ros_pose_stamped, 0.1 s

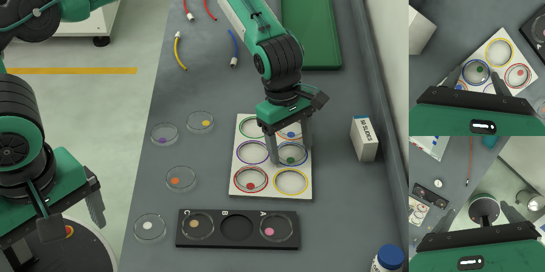R 577 25 1125, 0 0 -100, 0 -100 0, 110. L 500 546 847, 25 -4 -97, -16 -99 0, 74. Camera 999 -64 1685, -55 43 -71, 66 75 -6
right_pose: {position: {x: 0.5774, y: 0.0247, z: 1.1254}, orientation: {x: 1.000, y: 0.000, z: -0.001, w: 0.001}}
right_gripper: {position: 0.1100}
left_pose: {position: {x: 0.4997, y: 0.5457, z: 0.8468}, orientation: {x: 0.989, y: -0.078, z: 0.129, w: 0.009}}
left_gripper: {position: 0.0736}

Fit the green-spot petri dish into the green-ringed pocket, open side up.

right_pose: {position: {x: 0.5775, y: 0.0249, z: 1.1253}, orientation: {x: 1.000, y: 0.000, z: 0.000, w: 0.000}}
left_pose: {position: {x: 0.5003, y: 0.5457, z: 0.8467}, orientation: {x: 0.988, y: -0.078, z: 0.129, w: 0.009}}
left_gripper: {position: 0.0553}
